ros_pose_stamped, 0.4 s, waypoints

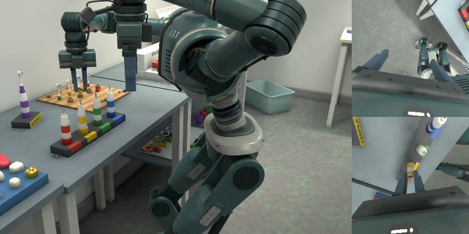R 418 -43 980, 0 0 -100, -99 -17 0, 18. L 233 345 1138, 0 0 -100, 0 -100 0, 110. Base. Camera 199 1117 1381, -7 -91 -40, -100 8 1
right_pose: {position: {x: 0.4177, y: -0.0426, z: 0.9798}, orientation: {x: 0.764, y: -0.645, z: 0.001, w: 0.001}}
right_gripper: {position: 0.0180}
left_pose: {position: {x: 0.2335, y: 0.3455, z: 1.1379}, orientation: {x: -1.000, y: 0.000, z: 0.000, w: 0.000}}
left_gripper: {position: 0.1100}
base: {forward: 0.0000, left: 0.0000, turn_left: 0.000}

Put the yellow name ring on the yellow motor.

right_pose: {position: {x: 0.4186, y: -0.0212, z: 0.9651}, orientation: {x: 0.764, y: -0.645, z: 0.000, w: -0.002}}
right_gripper: {position: 0.0135}
left_pose: {position: {x: 0.2334, y: 0.3452, z: 1.1379}, orientation: {x: -1.000, y: 0.000, z: 0.000, w: 0.000}}
base: {forward: -0.0001, left: -0.0001, turn_left: 0.000}
